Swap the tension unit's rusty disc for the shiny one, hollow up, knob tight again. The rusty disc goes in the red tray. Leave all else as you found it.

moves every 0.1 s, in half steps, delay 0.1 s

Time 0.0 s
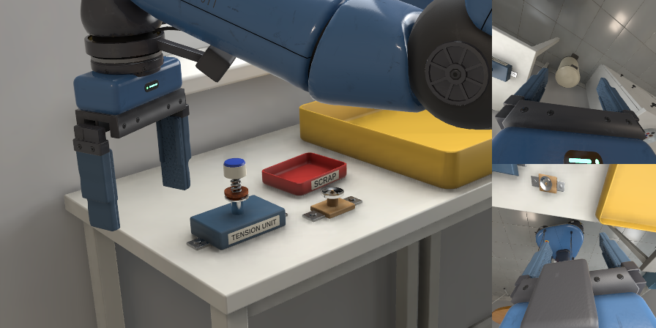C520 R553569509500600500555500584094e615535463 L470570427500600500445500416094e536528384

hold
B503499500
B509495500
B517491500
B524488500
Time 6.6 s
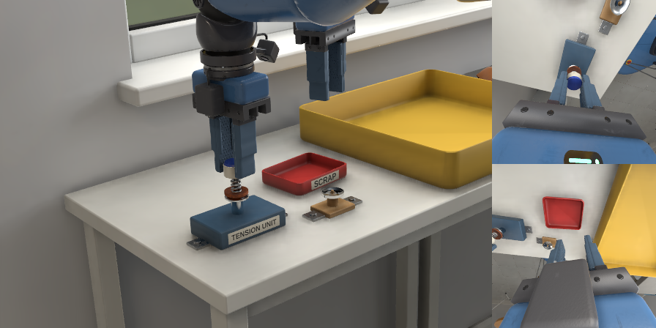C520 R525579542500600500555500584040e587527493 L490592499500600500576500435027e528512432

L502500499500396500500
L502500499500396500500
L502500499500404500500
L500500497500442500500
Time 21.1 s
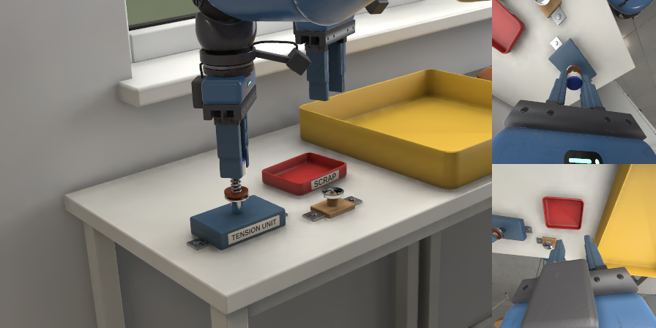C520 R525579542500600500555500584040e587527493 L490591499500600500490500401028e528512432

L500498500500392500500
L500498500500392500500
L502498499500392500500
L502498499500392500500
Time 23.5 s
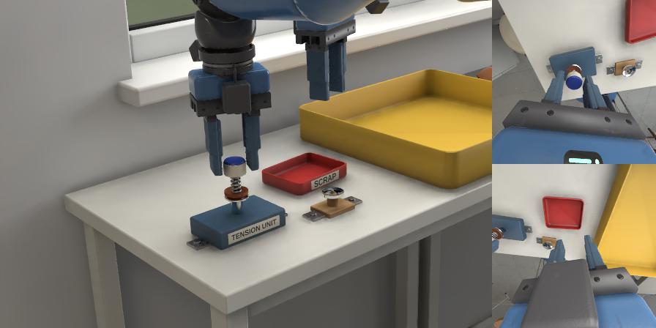C520 R525579542500600500555500584040e587527493 L490591499500600500597500523037e528512432

L500500500500598500500
L500500500500608500500
L500500500500608500500
L500500500500608500500
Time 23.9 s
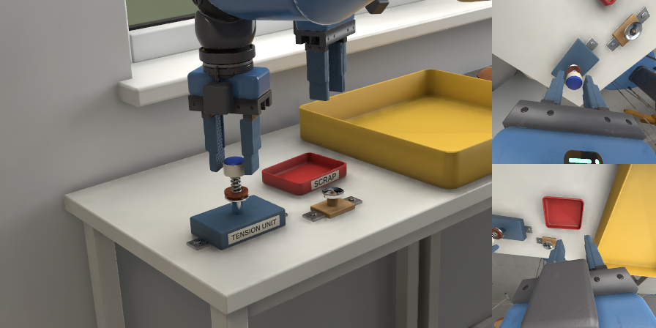C520 R525579542500600500555500584040e587527493 L490591499500600500592500462037e528512432

L500498500500608500500
L500498500500608500500
L502500499500608500500
L502500499500608500500
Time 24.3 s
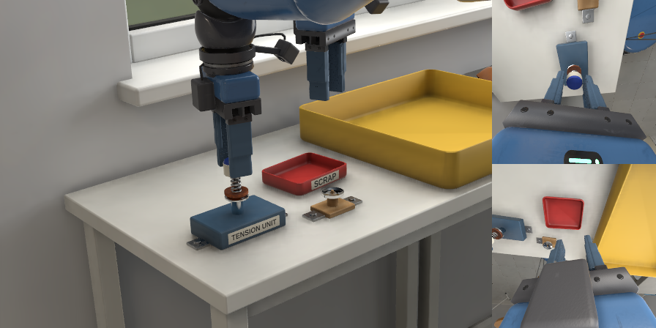C520 R525579542500600500555500584040e587527493 L490591500500600500525500403037e528512432

L500500500500608500500
L500498500500608500500
L499498498500610500500
L499500498500610500500
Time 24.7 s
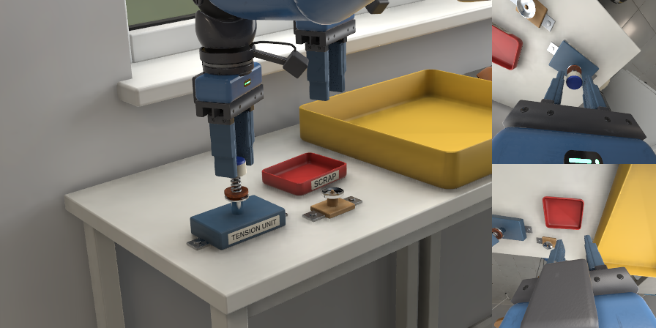C520 R525579542500600500555500584040e587527493 L490591500500600500446500416037e528512432

L500500500500608500500
L500498500500608500500
L502498499500608500500
L502500499500608500500
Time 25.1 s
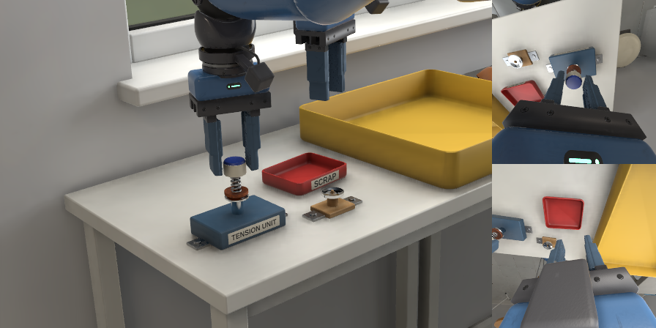C520 R525579542500600500555500584040e587527493 L490591499500600500401500483037e528512432

L500500500500608500500
L500500500500608500500
L500500500500606500500
L500500500500608500500
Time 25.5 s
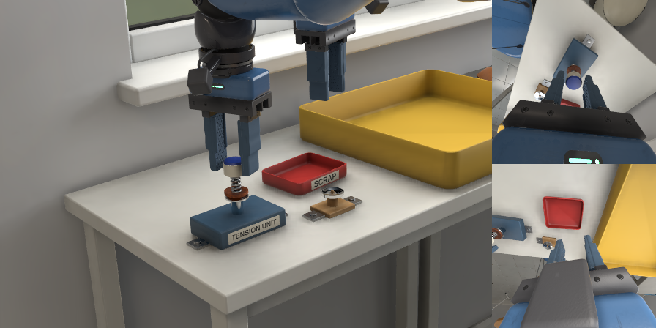C520 R525579542500600500555500584040e587527493 L490591499500600500415500552037e528512432

L500498500501608502500
L500498500501608502500
L502500499500608500500
L500500500500608500500
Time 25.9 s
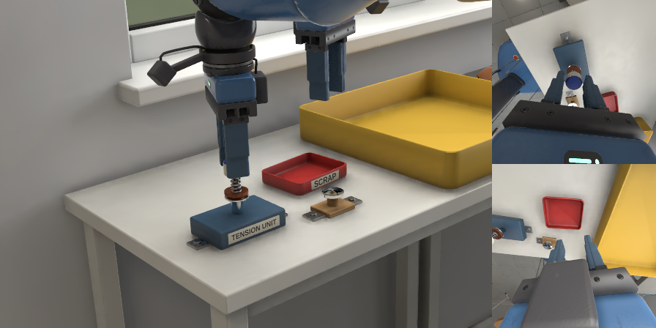C520 R525579542500600500555500584040e587527493 L490591499500600500479500598037e529512432

L500500500500608500500
L500498500500610500500
L502498499500584500500
L502500499500540500500
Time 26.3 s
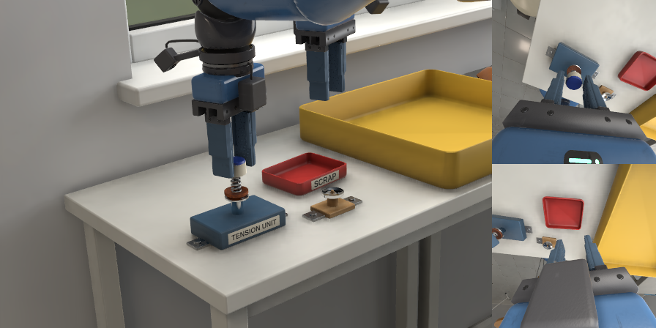C520 R525579542500600500555500584040e587527493 L490591500500600500564500577037e528512432

hold
hold
L500498500500500500463
hold
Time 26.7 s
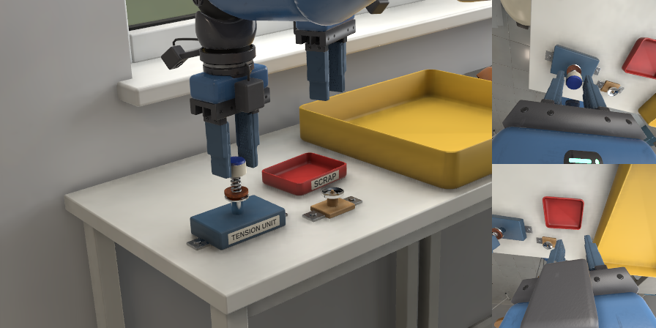C520 R525579542500600500555500584040e587527493 L490591499500600500572500570037e528512432

hold
L500500500
L500500500500492500500
L500500500500454500500
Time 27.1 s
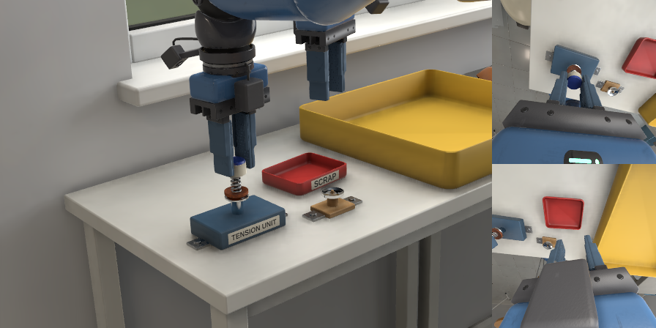C520 R525579542500600500555500584040e587527493 L490591499500600500571500570027e528512432

L500500500500412500500
L500500500500396500500
L500500500500392500500
L500500500500392500500
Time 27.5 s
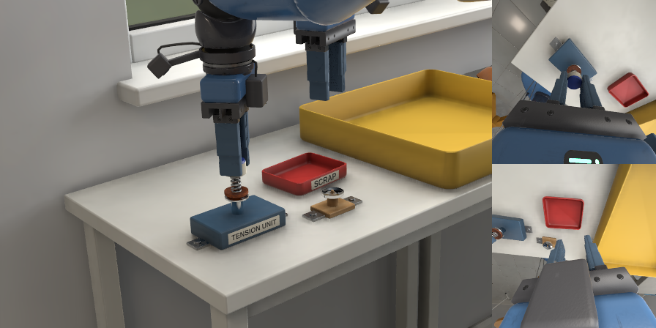C520 R525579542500600500555500584040e587527493 L490591499500600500515500599027e528512432

L500500500500392500500
L500500500500392500500
L500500500500392500500
L500500500500390500500
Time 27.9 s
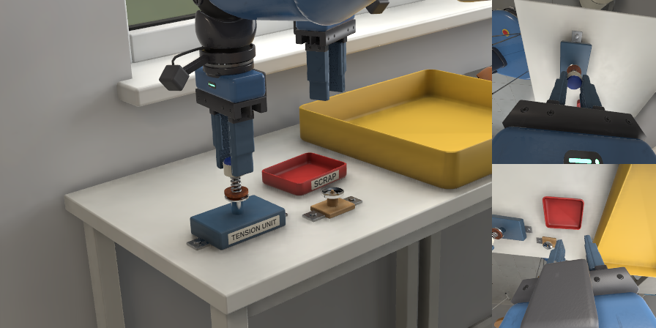C520 R525579542500600500555500584040e587527493 L490591499500600500438500578027e528512432

L500500500500390500500
L500500500500392500500
L500500500500392500500
L500500500500392500500
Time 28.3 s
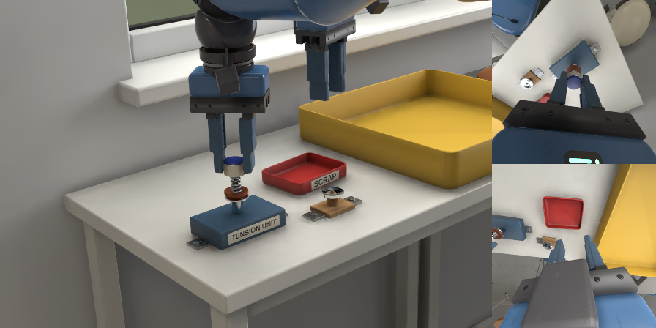C520 R525579542500600500555500584040e587527493 L490591499500600500400500507027e528512432

L500500500500392500500
L500500500500392500500
L500500500500392500500
L500500500500390500500
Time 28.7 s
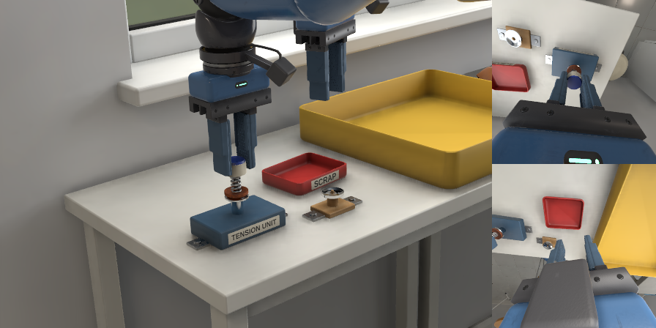C520 R525579542500600500555500584040e587527493 L490590499500600500427500432027e528512432

L500500500500392500500
L500500500500392500500
L500500500500390500500
L500498500500392500500
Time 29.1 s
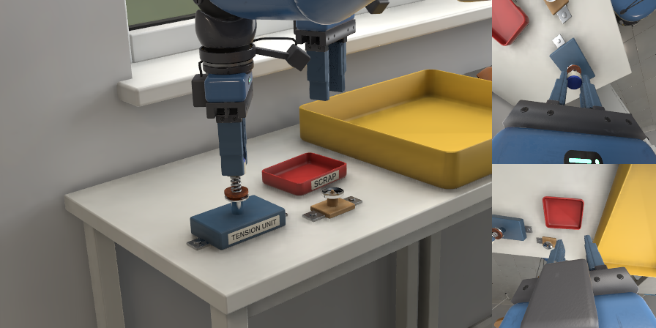C520 R525579542500600500555500584040e587527493 L490590499500600500490500401027e528512432

L500498500500392500500
L500498500500392500500
L500498500500392500500
L500498500500392500500
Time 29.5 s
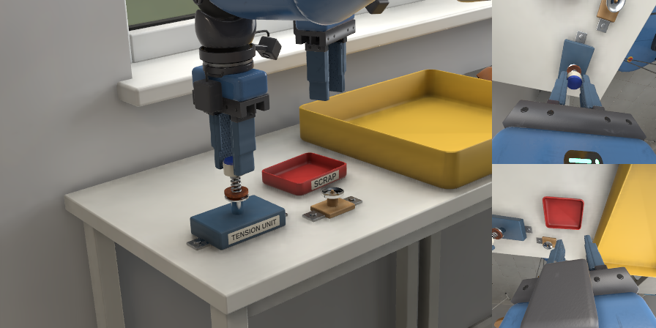C520 R525579542500600500555500584040e587527493 L490590499500600500573500432027e528512432

L500498500500390500500
L500498500500390500500
L500498500500400500500
L500498500500438500500
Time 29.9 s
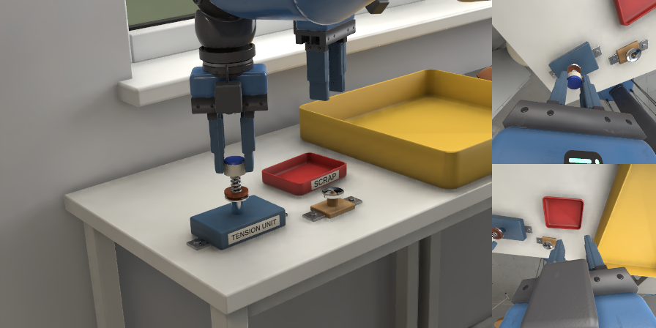C520 R525579542500600500555500584040e587527493 L490590499500600500600500497027e528512432

L500498500500478500500
hold
hold
L500498500500500500510
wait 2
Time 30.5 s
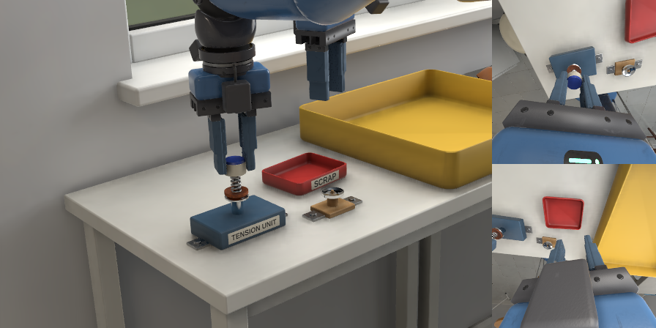C520 R525579542500600500555500584040e587527493 L490590499500600500597500525027e528512432

hold
L502500499500508500500
L500502500500546500500
L500502500500586500500
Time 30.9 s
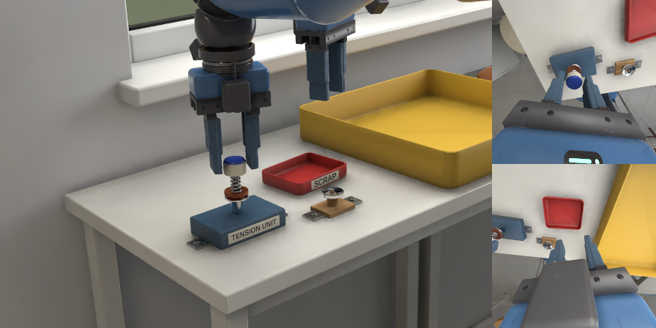C520 R525579542500600500555500584040e587527493 L490590499500600500597500523037e528512432

L500500500500604500500
L502500499500608500500
L502500499500608500500
L500500500500608500500
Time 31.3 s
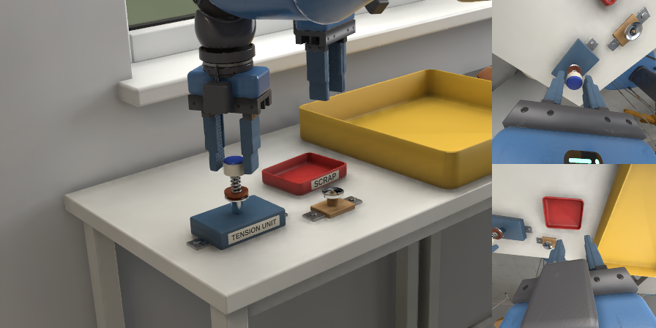C520 R525579542500600500555500584040e587527493 L490590500500600500588500453037e528512432

L500498500500608500500
L500498500500608500500
L500500500500608500500
L500500500500610500500
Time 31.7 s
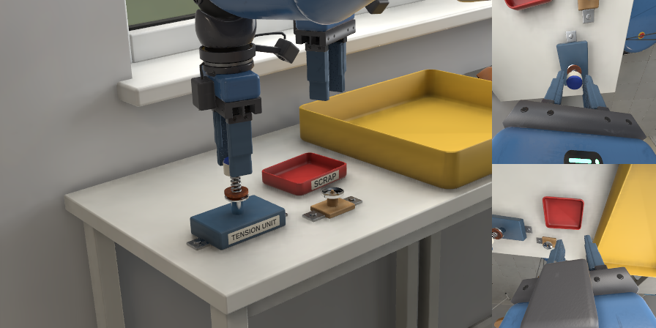C520 R525579542500600500555500584040e587527493 L490590500500600500526500403037e528512432

L502500499500608500500
L502500499500608500500
L500500500500608500500
L500498500500608500500
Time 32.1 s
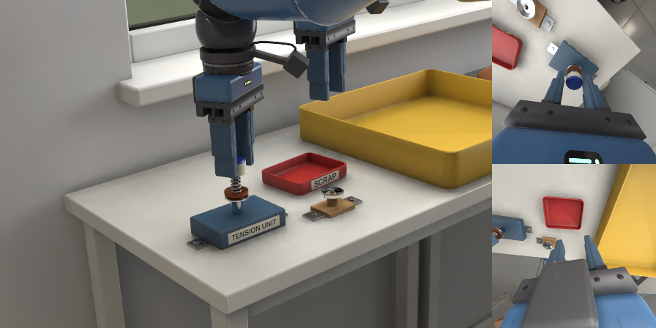C520 R525579542500600500555500584040e587527493 L490591499500600500446500416037e529512432

L499498498500608500500
L499500498500608500500
L500500500500608500500
L500498500500608500500
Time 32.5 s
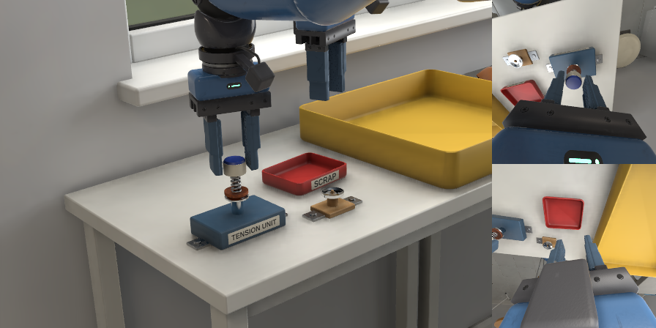C520 R525579542500600500555500584040e587527493 L490591499500600500402500482037e528512432

L502498499500608500500
L502500499500608500500
L500500500500608500500
L500500500501608502500
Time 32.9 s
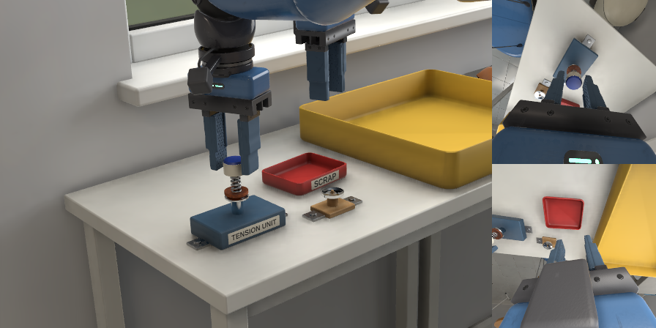C520 R525579542500600500555500584040e587527493 L490591499500600500420500560037e528512432

L500500500501608502500
L500500500500608500500
L500498500500608500500
L502498499500608500500
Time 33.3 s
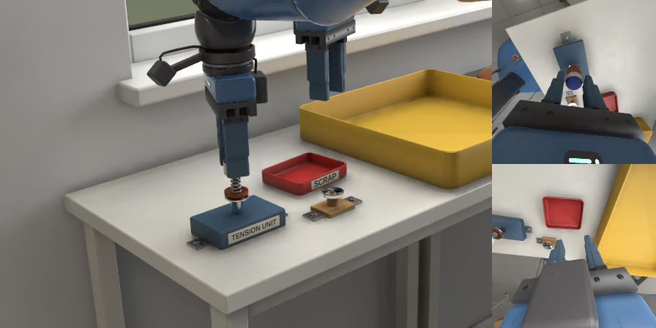C520 R525579542500600500555500584040e587527493 L490591499500600500489500599037e528512432

L502500499500608500500
L500500500500602500500
L500500500500564500500
L500498500501522502500
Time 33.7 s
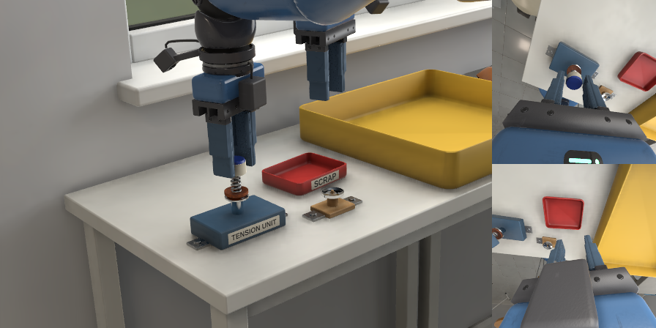C520 R525579542500600500555500584040e587527493 L490591499500600500564500577037e528512432

hold
hold
L500500500500500500463
hold
hold
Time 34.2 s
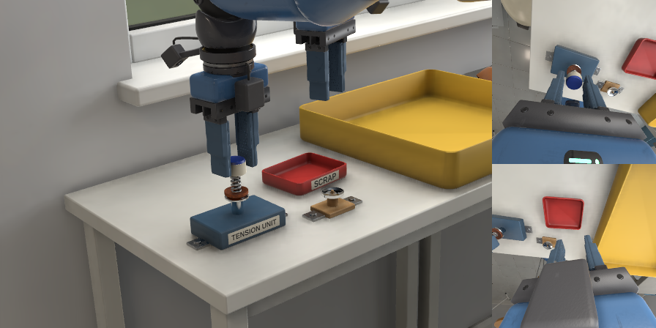C520 R525579542500600500555500584040e587527493 L490591499500600500571500570037e529513432

hold
hold
hold
L500498500500492500500
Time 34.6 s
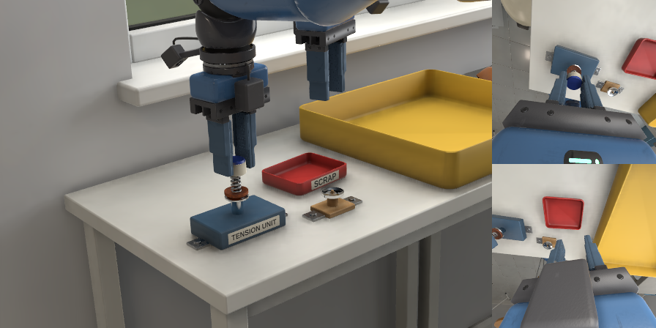C520 R525579542500600500555500584040e587527493 L490591499500600500571500570028e529513432

L500498500500454500500
L500498500500414500500
L500498500500394500500
L500498500500392500500
